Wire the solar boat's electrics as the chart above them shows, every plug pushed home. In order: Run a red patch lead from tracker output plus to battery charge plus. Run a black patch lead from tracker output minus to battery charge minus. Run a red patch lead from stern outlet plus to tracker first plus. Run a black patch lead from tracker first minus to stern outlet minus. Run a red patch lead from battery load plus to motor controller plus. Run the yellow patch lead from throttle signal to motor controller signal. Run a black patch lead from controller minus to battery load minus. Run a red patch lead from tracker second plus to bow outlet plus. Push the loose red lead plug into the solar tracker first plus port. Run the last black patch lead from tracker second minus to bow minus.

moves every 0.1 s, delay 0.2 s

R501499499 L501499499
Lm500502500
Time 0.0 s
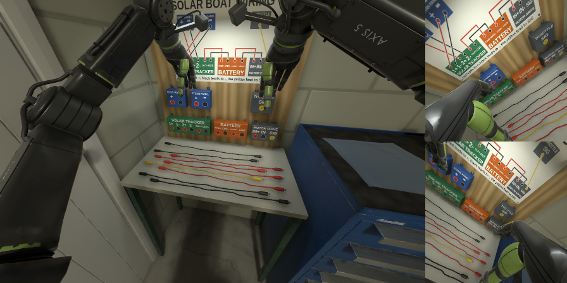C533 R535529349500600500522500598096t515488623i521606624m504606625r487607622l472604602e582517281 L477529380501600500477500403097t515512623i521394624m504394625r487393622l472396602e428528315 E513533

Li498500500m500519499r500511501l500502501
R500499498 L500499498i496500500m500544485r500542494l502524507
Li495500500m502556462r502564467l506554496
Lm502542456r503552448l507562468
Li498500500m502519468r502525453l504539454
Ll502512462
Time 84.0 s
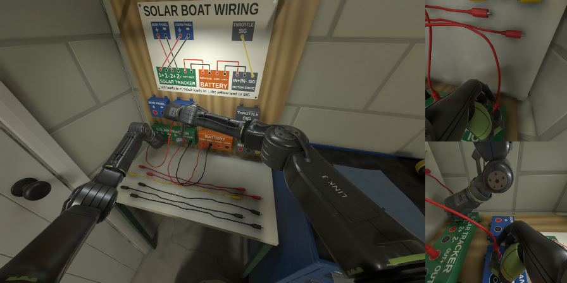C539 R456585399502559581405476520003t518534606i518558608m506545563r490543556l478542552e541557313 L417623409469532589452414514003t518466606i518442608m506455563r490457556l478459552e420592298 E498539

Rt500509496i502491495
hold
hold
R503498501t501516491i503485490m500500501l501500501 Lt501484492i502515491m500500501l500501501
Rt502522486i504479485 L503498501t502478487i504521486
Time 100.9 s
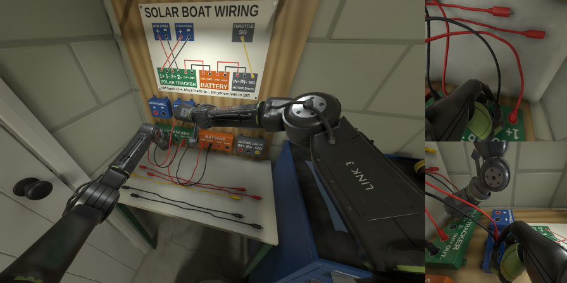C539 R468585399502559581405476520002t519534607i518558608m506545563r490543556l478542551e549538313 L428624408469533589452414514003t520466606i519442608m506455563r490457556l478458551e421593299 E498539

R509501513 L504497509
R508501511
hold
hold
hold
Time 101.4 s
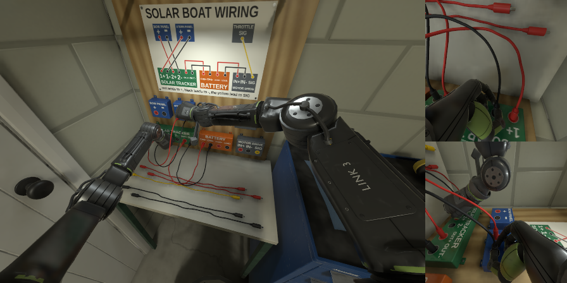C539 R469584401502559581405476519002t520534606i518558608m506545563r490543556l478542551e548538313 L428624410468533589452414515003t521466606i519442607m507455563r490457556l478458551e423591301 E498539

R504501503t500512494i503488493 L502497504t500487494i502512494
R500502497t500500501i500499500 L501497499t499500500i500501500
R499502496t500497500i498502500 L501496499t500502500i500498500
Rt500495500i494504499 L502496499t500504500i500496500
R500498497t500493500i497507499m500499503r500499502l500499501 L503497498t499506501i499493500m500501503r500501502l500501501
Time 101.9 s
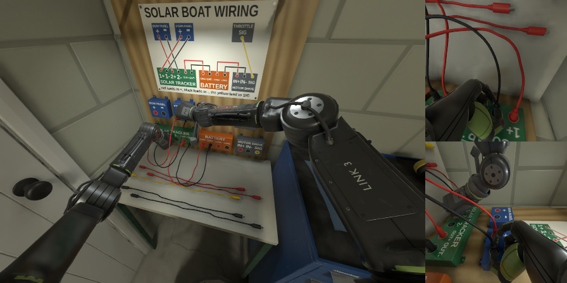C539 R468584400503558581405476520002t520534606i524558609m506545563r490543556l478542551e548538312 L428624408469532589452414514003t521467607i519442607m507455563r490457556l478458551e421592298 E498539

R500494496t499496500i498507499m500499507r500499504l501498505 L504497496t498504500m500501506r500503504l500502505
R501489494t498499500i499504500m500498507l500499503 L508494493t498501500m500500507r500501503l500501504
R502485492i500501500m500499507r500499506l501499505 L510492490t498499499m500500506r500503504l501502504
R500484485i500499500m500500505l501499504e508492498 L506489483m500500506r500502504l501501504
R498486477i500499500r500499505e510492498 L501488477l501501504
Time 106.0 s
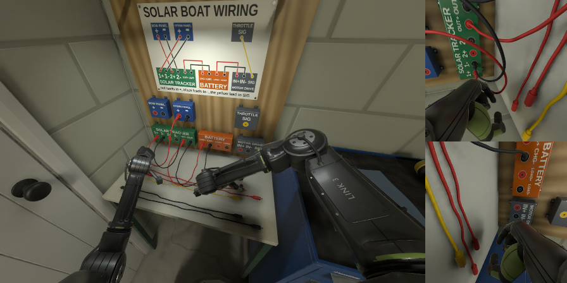C539 R532633341578563492510500599010t518529606i517565608m506544574r490541566l478539559e557560314 L408632373427563527466501406011t518471606i518435608m507456574r490460566l479461559e428625267 E498539

R500520501 L498509500e494499500
R501521501500501500500 L499509500500498500500e495498500
R501518500 L499510500500498500500
R501513500 L498509501500498500500
R502506505 L498510500
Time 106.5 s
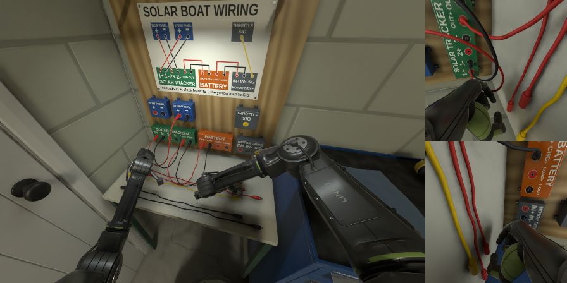C539 R532641342578562491512500599010t518529606i517565608m506544574r490541566l478539559e555566313 L407636373427563525469500405011t518471606i518435608m507456574r490460566l479461559e425624267 E498539

R502501512 L499509500500499500500
R502499515 L500511499
R502500514 L501511499
R502503508 L501510499
R501505501 L501506499
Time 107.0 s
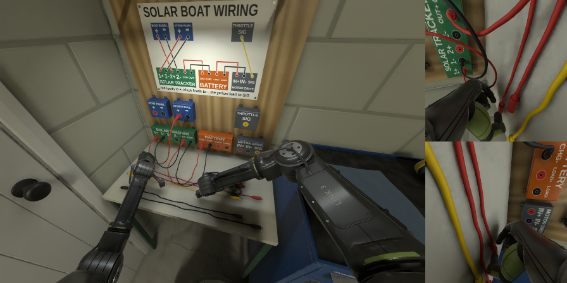C539 R533645346578562491512500599010t518529606i517565608m506544574r490541566l478539559e553569313 L406642374426563523471500404011t518471606i518435608m507456574r490460566l479461559e426625267 E498539

L501502499
R501502499t500500501
Lt500500501
hold
Rt501499501
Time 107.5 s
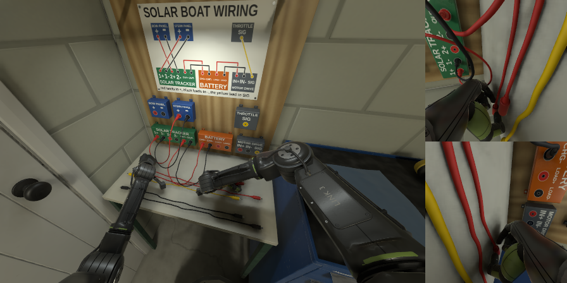C539 R533646349577563491512500599010t517529606i517565607m506544574r490541566l478539559e553570313 L406645374426563523471501404011t517471606i518435607m507456574r490460566l479461559e426625267 E498539

L500501499
hold
Rt501504501i500495501 L499501500t501496500i500505500
L499501500500499501500
Lt501496500
Rt501503500i501494500 L500501499500500500500i501505500
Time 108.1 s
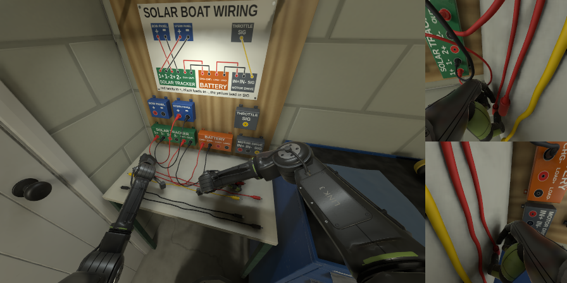C539 R533646349577563491512500599009t517530607i518564608m506544574r490541566l478539559e553570313 L406645375426563523471501404008t517469606i518437607m507456574r490460566l479461559e426625267 E498539

Ri501494499
Ri501494499 Lt501498500i501505500
Rt500498499i500498499 L500502498t500500499i500502499
Rt501501498i501495497m500500499r500500499l501500499 Lt501496497i501506497m500500498r500500498l500499498
Rt501505497i501492496m500500497r500500497l501500497 Lt501492496i501509495m500500497r500500497l501500497
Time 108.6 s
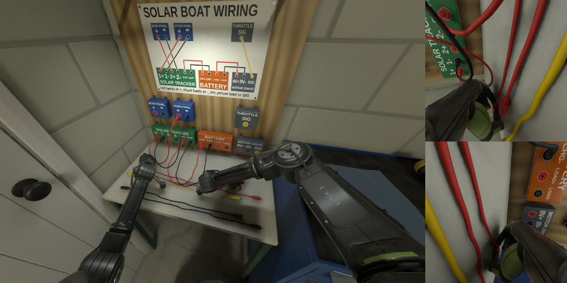C539 R533646350577563491512499599004t517533607i518561609m506544574r490541566l478539559e553570313 L406645375426563523471501404004t517467606i518441608m507456574r490460566l479461559e426625267 E498539

R501502497t501508496i502490495 Lt501491496m500500497
Rm500500497r500500497 Li502509496m500500497r500500497l501499497
Rt501507497m500500497r500500497l501500497 Lm500500497r500500497l501500498
Rm500500497 Lm500500497l500500498
Rm500500497r500500497 Lm500500497r500500497l500500498
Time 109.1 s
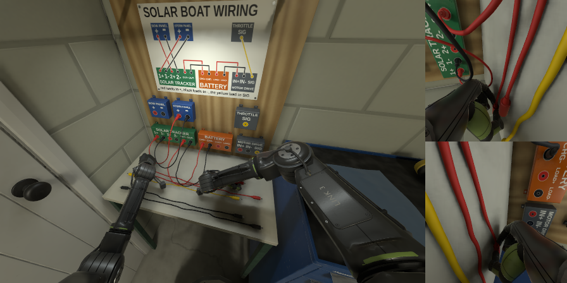C539 R533646349577563491512500599002t518534605i518559607m507544570r490540563l479539557e553570313 L406645375426563523471501404003t517466606i518441608m507456570r490460562l479460556e426625267 E498539

Ri502490496m500500497r500501497l500500498
Li501510495m500500497r500499497l500499498
R500498498m500500497r500501497l500501498 L501498498
R498494496 L502494496m500500497r500499498l500499498
R495488491500499500500 L502486489500502500500t501493497i502508496m500499498
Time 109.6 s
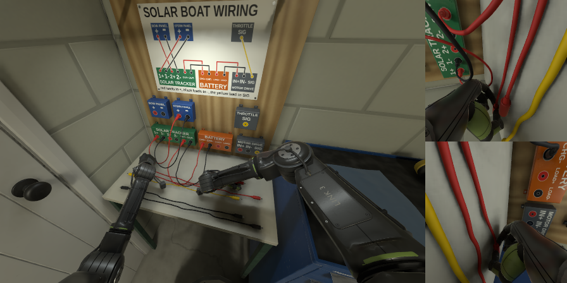C539 R533646349577563491512500599002t518534605i519559608m507544566r490541558l479539553e553570313 L406645375426563523471501404003t517466606i518441608m507456566r490460558l479460553e426625267 E498539

R491483483500497500500t500504498i501494496m500501498r500501499l500501499 L503481480500504500500t501495498i501506497m500499498r499499499
R488484471500493500500t500502500i500496498e498487502 L504480472500509500500t501496499i501505498l500499499
R486486464500488500500m500501499r499502499 L507480468500513501500t501495498i501506497r499499499
R488488468500486500500t500503499l500501500 L517478476499515502500i501507497r500498499
R492488477500485500500t500504498i501495497 L528474488499517502500t500493497
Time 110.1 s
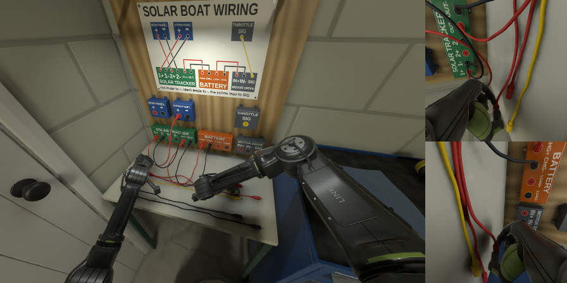C539 R528639340578563497503500600003t518534606i518559608m507545563r490542557l479541551e553565313 L408637365428563530462501408003t518466606i518442608m507455563r490458557l478458551e422627259 E498539

R497487490500484500500t500505497i501494496 L536472498499517503500t500492496i501508496
R500484502500484500500t500504498i501495497 L539470503499516503500t501491496i502509495
R502483507500484501500t500503499i501496498 L540468504498516503500t501492496i502508495
R503482509501484501500t500502499 L540468503498517503500t501491496i502509495
R503482509501484500500m500500501 L541469503499517502500
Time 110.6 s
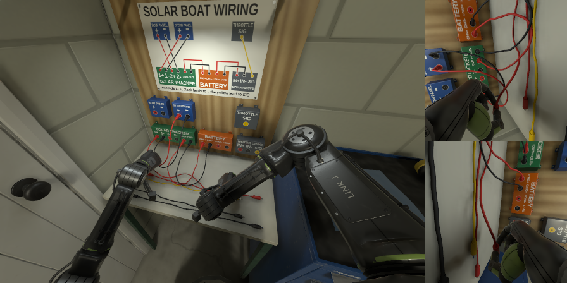C539 R525631334575563521473499596003t518534606i518559608m507545563r489543556l478542551e556557314 L425623362438560550435497424003t518466606i518442608m507455563r490457556l478458551e414625257 E498539

R503482509501484500500e525486496 L541472503499517502500
R503482510501484501500r500499501e529485495 L543478502499517503500t501492497i501508496
R504482510500484501500e529481493 L546485502499517503500t501491496i501509495
R504485511500484501500e530487491 L549491502499517502500
R504490512501484501500e533496490 L549496500499517502500t501490495
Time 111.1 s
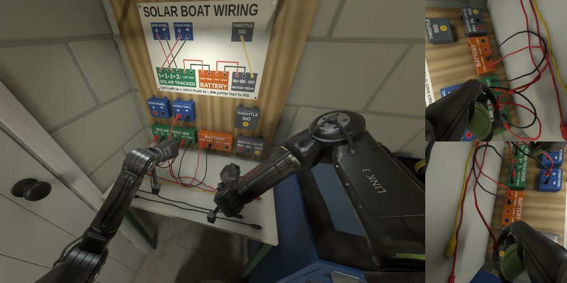C539 R526622341564563544445497583003t518534606i519559608m507545564r490543557l478542551e568548312 L449610364453558567415490449003t518466606i519442608m507455563r490457556l478458551e415620270 E498539

R504494514501484501500t500504498i501495497r500501499e536504488 L550496500499517503500i502510495
R504500516501483500500t500505498i501494497m500500499e536510487 L549497501499516503500
R504505517501483500500i501493496e535514486 L549498501499517503500
R504505518501484501500t500506497i501492495e530513486 L549496501499517502500
R504507518501484501500t500507497i502491495e529513485 L547499502499517502500e510483520
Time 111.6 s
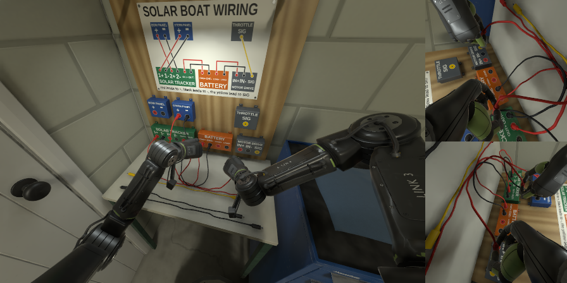C539 R527619350547562563422497562003t518534606i519559608m507545563r490543556l478542551e585546306 L476607366473557577404484478003t518466606i518442609m507455563r490457556l478458551e424616280 E498539

R504507518501483501500e527514484 L542503503499517503500e501478521
R504507519501483501500t500509496i502490495e524515484 L530516505499517503500e495482515
R504506519501484501500e519514486 L519526508499517502500e496491508
R504506520500486501500 L509532513499515502500e499496503
R505504522500489501500 L504531517499512501500
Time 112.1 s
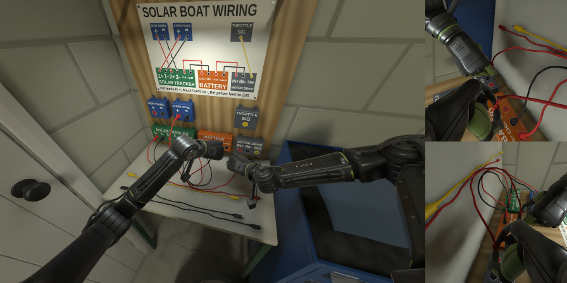C539 R528623361525561575407495535003t518534606i519558608m507545563r490543556l478542551e600553298 L499612368495558581403478510003t517466606i518442609m507455563r490457556l478458551e427607290 E498539

R506502525501494500500 L504521522500508500500
R506501525500497500500 L504511524500504500500
R504498520t500506498i501493496r500500499 L504502521
R503498513t500503499i501495497 L503499514
R501498506 L501498506500500500500t501492496i502509495
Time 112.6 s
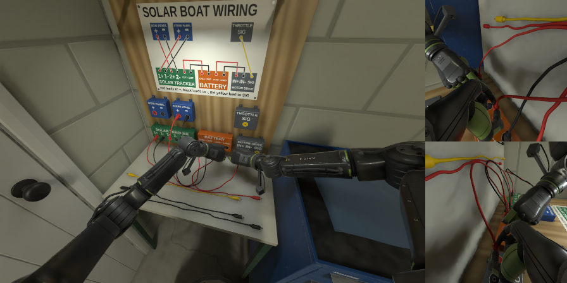C539 R531625374514561578402495522003t518534606i519558608m507545563r490543556l478542551e603556296 L503624380507559580406476525003t517466606i518442609m507455563r490457556l478458551e431604293 E498539

Rm500500501r500500501 Lt501495498i501506497
R499498499501500500500 Li501505497
Lm500500501l500500501
Lr500500501
hold
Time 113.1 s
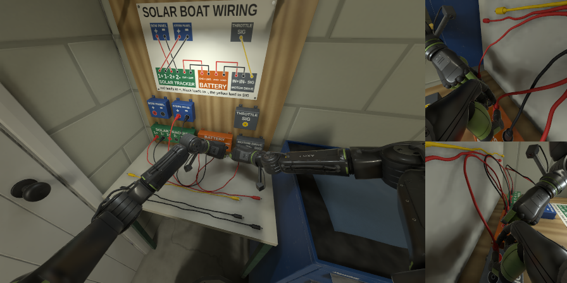C539 R532625377514561578402495521003t518534606i519558608m507545564r490543557l478542551e602556297 L504624383507559580406476525003t518466607i519442609m507455563r490457556l478458551e434602295 E498539

hold
R498499499 L498499499
R497499499 L497499499
hold
hold
hold
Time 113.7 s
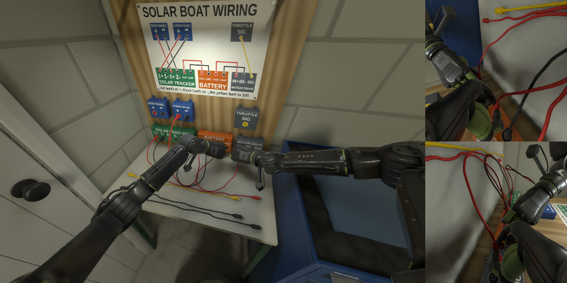C539 R531625377514561578402495521003t518534606i519558608m507545564r490543557l478542551e602557297 L503624383507559580406476525003t518466607i519442608m507455563r490457557l478458552e433602295 E498539

R501497502 L499500503
R503496506 L500501506
R502497507 L501501506
R500498505 L501500504
R499499503 L501499503
R499498503 L501498502
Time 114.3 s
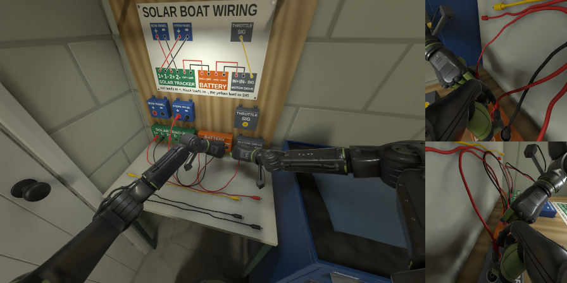C539 R532624379514561578402495521003t518534606i519558608m507545564r490543557l478542551e601556297 L504625385507559580406476525003t518466607i519442608m507455563r490457557l478458552e435601296 E498539

R499498502 L500499501
R499498502 L500499502
L500498502t500494497i500506497r500500499
R500498501 L500497502t500493497i501507497
Lt500492496i501508496m500500499l501500499
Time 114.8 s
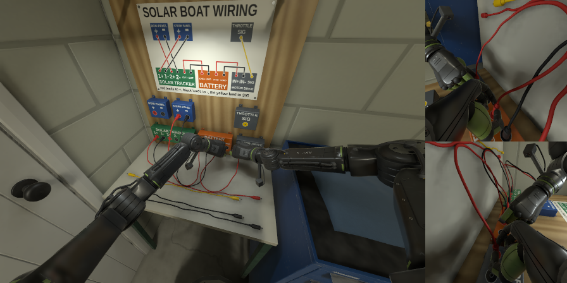C539 R532624381514561578402495521003t518534606i519558608m507545564r490543557l478542551e600556298 L504625387507559580406476525003t518466606i519442608m507455563r490457557l478458552e436600297 E498539

Rt500504498 Lt500491496
Rt500505498i501494497m500500499r500500499 Lt500490495i501509495
Rt500506497i501493496 Li502510495
Rt500509496i501490494 Lt501487494i503512494m500500501
R500498501t501516492i503484490m500500501r500500501 L499498501t502480488i504518488r500500501l500500501
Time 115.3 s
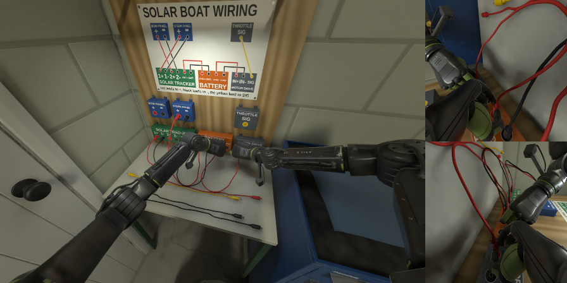C539 R532624381514561578402495521003t518534606i519558608m507545564r490543557l478542551e600556298 L505625387507559580406476525003t518466606i518442608m507455563r490457556l478458551e437600297 E498539

Rt502523486i505479484 L500497501t502477485i504521484
R501498503r499500500 L501498502t502476485i501521484r499500500
R502498504i505478484m500500499r500500499 L500497504m500500499
R503498506 L500497506l500500499
R503498509 L501497508r500500499
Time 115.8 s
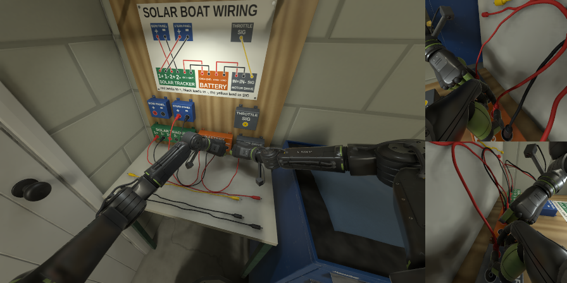C539 R532624382514561578402495521003t518534606i518558608m507545564r490543557l478542551e600556299 L505625387507560580406476525003t518466606i519442608m507455564r490457557l478458552e437599298 E498539

R504498510 L501497510501500500500
R505498511 L501498511
R506499513 L501500510
R506499513 L500499509
Rt501523485
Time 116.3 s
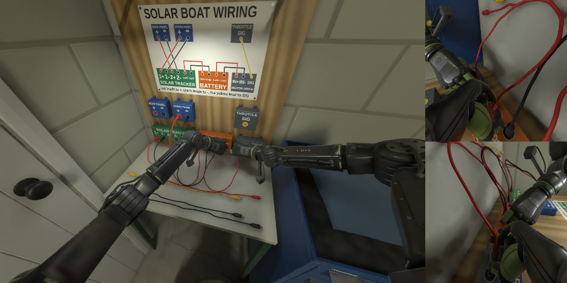C539 R533624384513561578402495520003t519534606i519558608m507545563r490543556l478542551e600556300 L505624390507559580406476526003t519466606i519442608m507455563r490457556l478458551e439598300 E498539

hold
hold
hold
R501501502t500512494i502488494 L499499504t500487493i502512493
R499502498t500499500i500499500 L499498500t499500500i500501500
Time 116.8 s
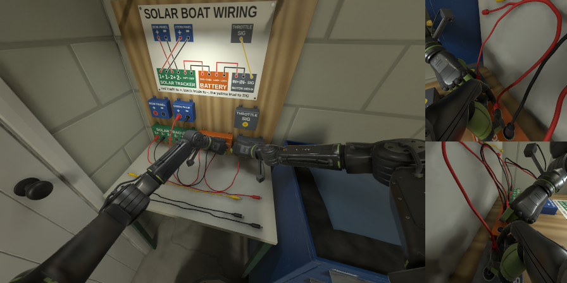C539 R533624386513561578402495521002t519534606i519558608m507545563r490543556l478542551e599557301 L506624391507559580406476526003t519466606i519442608m507455563r490457556l478458551e440597300 E498539

R499501497t500497500i500502500 Lt500502500i500498500
Rt501495501i500504500 L499498500t500505500i499496500
R499498498t500494501i499508500m500499503r500499502l500499501 L500496499t500506500i499492500m500501503r500501502l500501501
R499495497t499497500i499507500m500499507r500499504l500500503 L500494497t499505500m500501507r501503503l501503503
R499489495i499504500m500498507r500499503l501498505 L500489495t498501500i499497499m500501509r500502506l500501504
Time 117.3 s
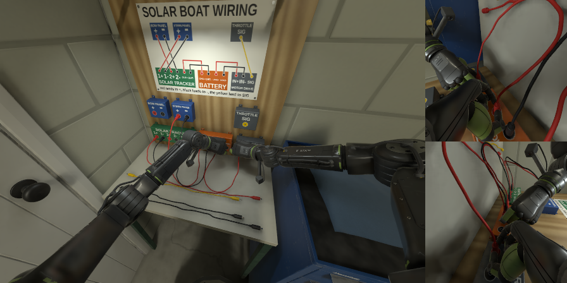C539 R533624384514561578402495521007t519530607i518560608m507545563r490543556l478542551e599556298 L505624389507559580406476525007t519469606i519439608m507455563r490457556l478458551e438598298 E498539

R499485492m500499507r500499506l500499503 L500486492r500501504l501501503
R496483485t499501500i500499500m500500505r500499505l501498504 L498485485m500500505r500500503l501500506
R495485478r500499505 L495486478r500499504
R495486476500502500500r500500502l501499503e504483495 L491488477500498500500
R496486477499504500500r500500502e501484497 L487490479500496499500r500500502
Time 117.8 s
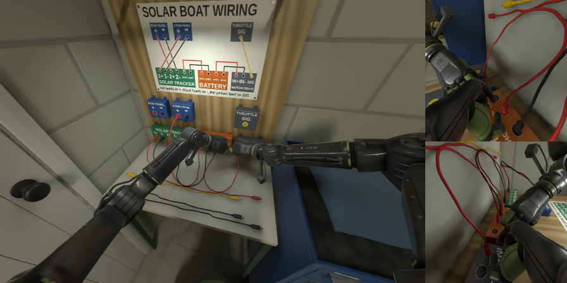C539 R532618379514560578402495521011t518529606i517565608m507543573r490541564l478539557e601551297 L505618384507559580406476526011t518472606i518435607m507457573r490460562l479461557e436598298 E498539

R498485479499508500500m500500501e503490496 L477496483500492498500r500500502
R501485480500513499500l500500501e503494497 L468500487501488498500r500501501
R503486480499516499500 L463504490501485498500
R504485482499518500500 L460505492501483497500
R505486483499518500500 L459507493501482497500
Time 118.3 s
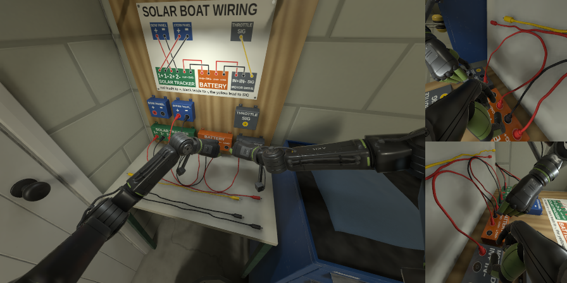C539 R532610367526561575407495536010t518529607i517565608m507543574r490540566l479539559e603545295 L493615375496558581403478511011t518471606i518435607m507457574r490460566l479460559e425604292 E498539

R504489483499518499500 L460507494502482497500
R501494483499518499500 L460506494502483497500
R498501484500518499500 L460506494501483498500
R494508485500518499500e471505520 L460507494501482498500e493512480
R492513485499518499500e467508521 L460507494502482497500e494513479
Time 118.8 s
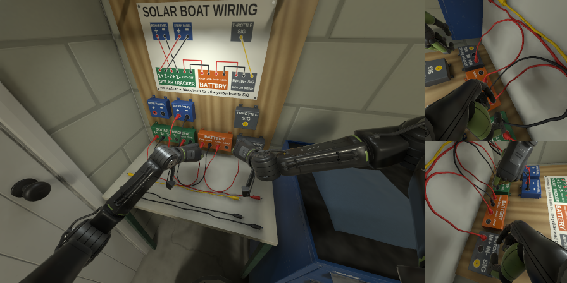C539 R535605358549562561424495565010t518529607i517565608m507543574r490540566l479539560e599542298 L470619372473557577404484479011t517471606i518435607m507457574r490460566l479460559e414611280 E498539

R491514486499518499500e466513519 L460507493502482497500e493510480
R492515485499518499500e467516517 L460507494501483498500e494508482
R492514485500518500500e466515515 L460506494501483498500
R492515486500518500500e465513513 L460506494501482498500
R492515486499518499500e467516510 L460506494502482498500
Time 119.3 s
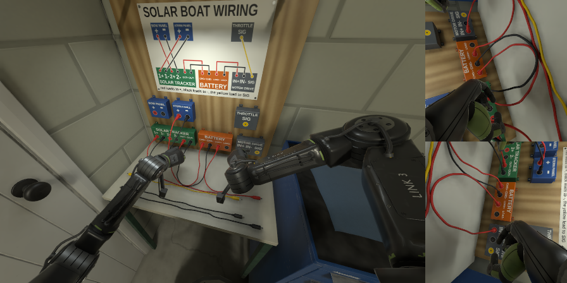C539 R532614349567563540451497587010t518529607i517565608m507543574r490540566l479539560e583548308 L447624369452558566415490448011t517471606i518435607m507457574r490460566l479460559e410617269 E498539

R493515486499518499500e471520508 L461507494501483498500
R493515485499518500500e471516506 L460506494501483497500
R493514486500517500500 L460504495502483497500
R494516486499517499500 L461508494501482498500
R494514486499518500500e475515501 L461506495501482498500
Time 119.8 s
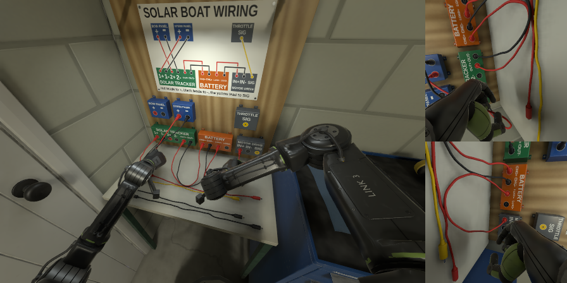C539 R528623341576563514483499599010t518529607i517565608m507543574r490540566l479539560e566556313 L424628365437560549437496423011t517471606i518435607m507457574r490460566l479460559e408620261 E498539

R494515486500518500500e472504501 L461507495501483498500
R494514487500517500500e472502500 L462506495501483498500
R495511489500513500500e479503499 L469504495501486498500l500501500
R497506492500509500500e486501499 L479501497501491499500e501502500
R500503495500505500500e493500500 L491501498501496500500e500504501
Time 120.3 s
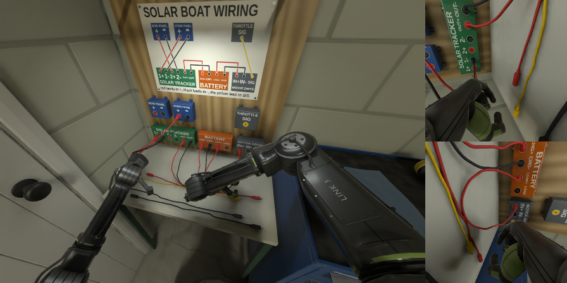C539 R525631333577563488516500599010t518529607i517565608m507543574r490540566l479539560e552563314 L402633362427563527465499406011t517471606i518435607m507457574r490460566l479460559e409622258 E498539

hold
hold
L501498499500500500500
hold
hold
R502500499 L502498499
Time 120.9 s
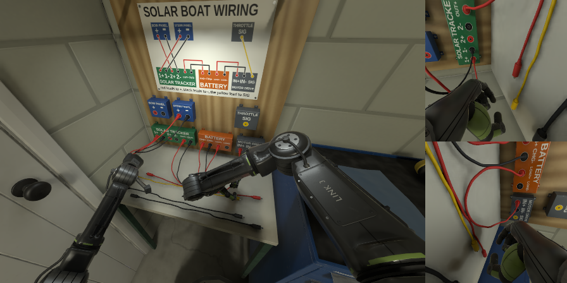C539 R524632331576563483522499598010t518529607i517565608m507543574r490540566l479539560e548562314 L398632362426563524470501405011t517471606i518435607m507457574r490460566l479461559e409622258 E498539

R503500500
L502498500
hold
hold
hold
R500507499500501500500 L501507499
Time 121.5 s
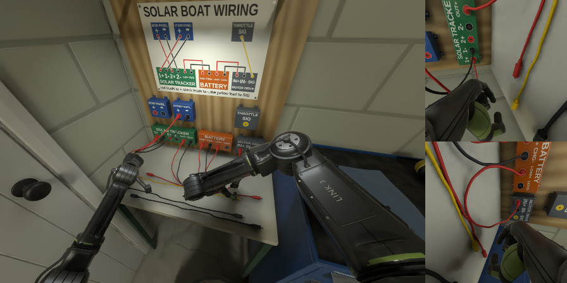C539 R525632331576563483522500598010t518529607i517565608m507543574r490540566l479539560e549562314 L398632362426563524470501405011t517471606i518435607m507457574r490460566l479461559e409622258 E498539

R500515499500503500500 L501515499
R500520498500503500500 L501520499500501500500
R500521499500503500500 L500520499
R500518499 L500517499
R501514499 L501513499
